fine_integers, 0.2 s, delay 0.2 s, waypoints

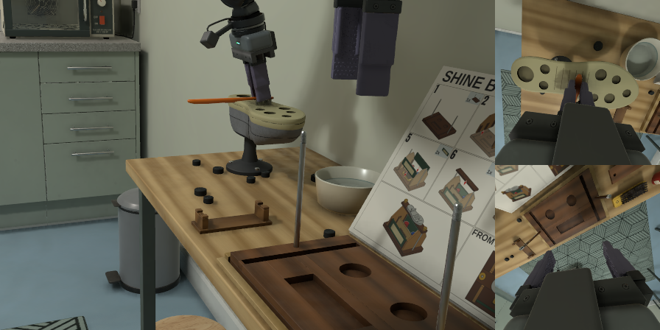R 299 -179 291, 0 0 -100, 0 -100 0, 94. L 269 399 174, 24 9 -97, 32 -95 0, 12. Base. Camera 137 -757 367, 9 96 -28, 100 -8 4
29898,-17877,29150,-31415,2,-2,9400,26866,39944,17363,-30294,-4981,-3938,1173,0,0,0

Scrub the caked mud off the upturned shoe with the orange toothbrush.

29913,-17955,29167,-31416,2,-1,9400,27512,38083,17163,-30442,-5091,-3904,47,29,-3,-6
